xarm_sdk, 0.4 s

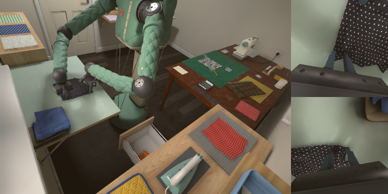R 719 137 814, 0 -3 -100, 99 12 -1, 40. L 544 141 815, 15 -2 -99, 9 -100 4, 26. Base. Camera 837 1038 1663, -53 -50 -69, -78 61 16
right.set_servo_cartesian([718.5, 136.8, 814.2, -179.6, 1.8, 96.7])
right.set_gripper_position(311)
left.set_servo_cartesian([543.8, 141.1, 815.0, 177.9, -8.5, 5.5])
left.set_gripper_position(198)
base.move(0.0, 0.0, 0.0)

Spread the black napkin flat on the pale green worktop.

right.set_servo_cartesian([722.9, 137.0, 814.5, -179.8, 1.8, 96.7])
left.set_servo_cartesian([543.7, 143.8, 813.7, 177.9, -8.5, 5.5])
left.set_gripper_position(199)
